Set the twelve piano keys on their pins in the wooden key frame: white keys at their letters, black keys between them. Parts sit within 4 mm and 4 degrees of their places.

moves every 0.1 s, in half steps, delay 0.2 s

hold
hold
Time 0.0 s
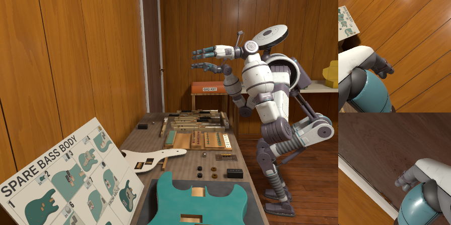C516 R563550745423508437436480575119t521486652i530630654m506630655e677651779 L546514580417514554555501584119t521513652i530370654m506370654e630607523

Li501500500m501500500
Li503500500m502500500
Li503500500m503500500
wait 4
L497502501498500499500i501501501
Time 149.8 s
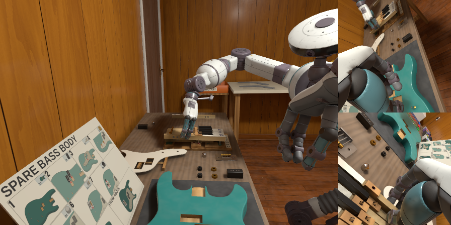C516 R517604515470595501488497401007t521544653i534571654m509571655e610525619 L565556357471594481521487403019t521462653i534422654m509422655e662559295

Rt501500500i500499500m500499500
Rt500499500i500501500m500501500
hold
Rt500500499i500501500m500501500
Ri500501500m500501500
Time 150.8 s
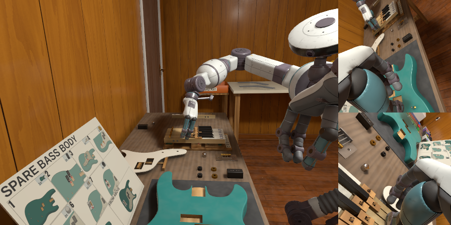C516 R517604515470595501488497401018t522539653i534577654m509577655e610525619 L565556357471594481521487403019t521462653i534422654m509422655e662559295

Ri499500500
R500490500
R500474500
R500470500
R503482499
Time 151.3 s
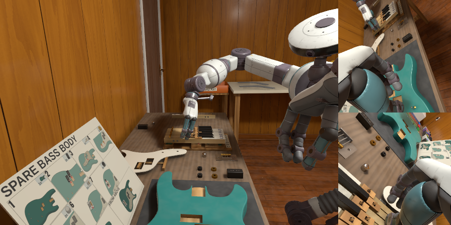C516 R517603515470595501488497401019t522538653i534577655m509578655e610525619 L565556357471594481521487403019t521462653i534422654m509422655e662559295

hold
hold
hold
hold
R505482518
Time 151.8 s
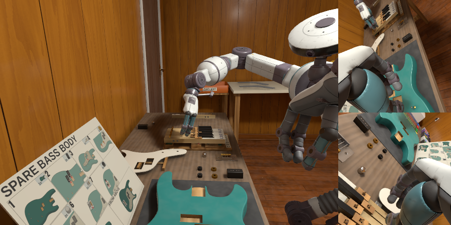C516 R517599515470595501488497401019t522538653i533577655m509578655e611523619 L565556357471594481521487403019t521462653i534422654m509422655e662559295

R512466542500506500500
R520466572498524499500
R528482593498544496500
R530494601494558498500e604496540
R529498598489564502500e609508539
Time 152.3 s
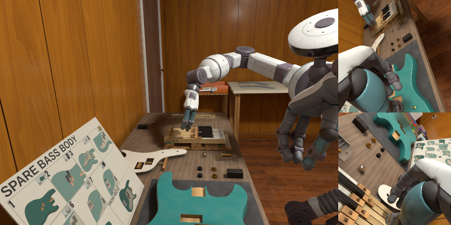C516 R520594525471596504478497403019t522538653i533577655m509578655e624521624 L565556357471594481521487403019t521462653i534422654m509422655e663559295

R527500594485566507500e612524539
R526498589482566509500e607544535
R527500584480566511500
R526502581480568511500
R523500579482570509500
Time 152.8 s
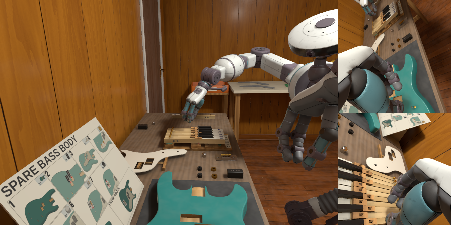C516 R527593550471595508429484431019t522538653i533577655m509578655e652529634 L565556357471594481521487403019t521462653i534422654m509422655e663559295

R520498577483570507500
R521498575484570509500
R521500575485570507500
R521500575485572507500
R521500575484572506500
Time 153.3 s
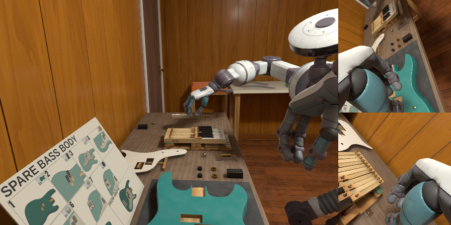C516 R533593568470595510406472481019t522538653i533577655m509578655e666539637 L565556357471594481521487403019t521462653i534422654m509422655e663559295

R522502574484572509500
R521502575484572509500
R521502575485572507500e484498501
R521502578487570505500
R519502579484570499500
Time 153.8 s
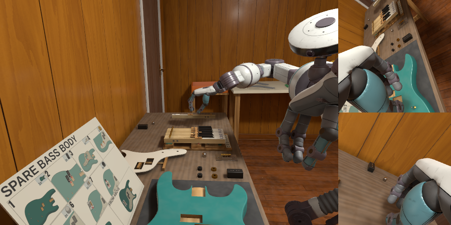C516 R539593589470594514420467550019t522538653i533577655m509578655e670543637 L565556357471594481521487403019t521462653i534422654m509422655e662559295

R517498580482568490500
R517498580479568481500
R518500583477566477500
R519502589477564477500
R521508592479562478500e466488496
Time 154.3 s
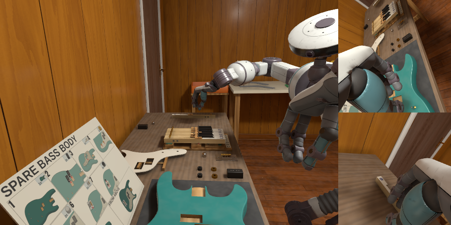C516 R545593608481597513458480588019t522538653i533577655m509578655e665539637 L565556357471594481521487403019t521462653i534422654m509422655e662559295

R521524590483558483500
R519542579488550489500
R512554552495532494500
R507554525499516497500
R503536507501506498500
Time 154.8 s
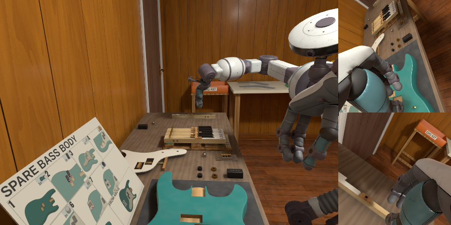C516 R551598629499600500507500600019t522538653i533577655m509578655e659537636 L565556358471594481521487403019t521462653i534422654m509422655e663559295

hold
hold
hold
R500516500
R501532503
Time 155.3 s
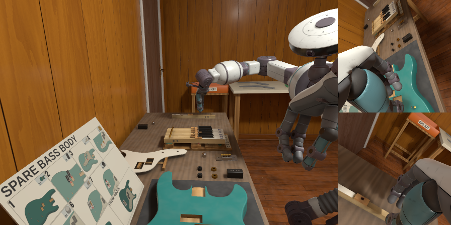C516 R552605633500600500514500599019t522538653i533577655m509578655e658538636 L565556357471594481521487403019t521462653i534422654m509422655e663559295

R501538503
R499534502
R500528500500502500500
R500524500
R500514500
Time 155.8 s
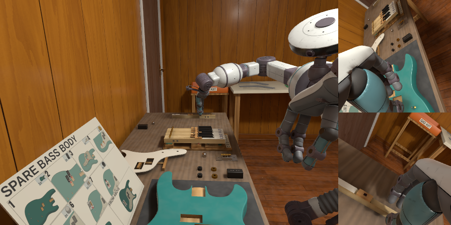C516 R552612633500600500514500599019t522538653i533577655m509578655e657539636 L565556358471594481521487403019t521462653i534422654m509422655e663559295

hold
hold
hold
Rt500503500i500497500m500495499
Rt500504500i500495500m500494499
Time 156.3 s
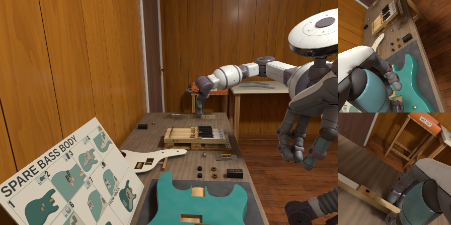C516 R552615633500600500515500599019t522538653i533577655m509578655e656539636 L565556357471594481521487403019t521462653i534422654m509422655e663559295

Rt500504500m500494500
Rt500504500i500495500m500495500
Rt500504500i500495500m500495500
Rt500499500i500495500m500501500
Rt500506498i500498499m499497498
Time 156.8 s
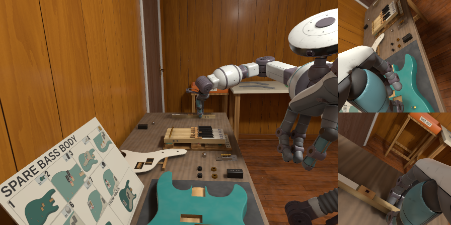C516 R552615633500600500515500599009t522542653i533572655m509571655e656539636 L565556357471594481521487403019t521462653i534422654m509422655e663559295

Rt501513496i499496498m499495497
Rt501518494i499494497m499492497
hold
R500482500i499493497
R500452500
